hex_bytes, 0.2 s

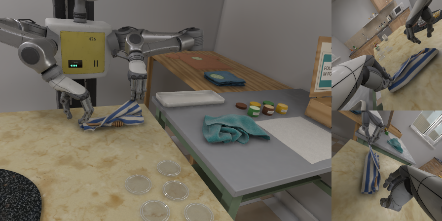R -251 420 748, 0 100 1, 100 0 -2, 30, tips 15 27 134, 25 74 136, 6 74 135, -11 74 131. L -76 402 921, 7 98 -18, -30 20 93, 0, tips 18 -48 134, 26 -55 136, 6 -51 134, -11 -51 131. Base. Camera 1245, 6 44 90, 99 -13 0

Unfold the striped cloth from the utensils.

800800800800800800B508008008008008008008008008008008008008058BB8356E281C8B9FFF800800800800800800800800800800800800800800800
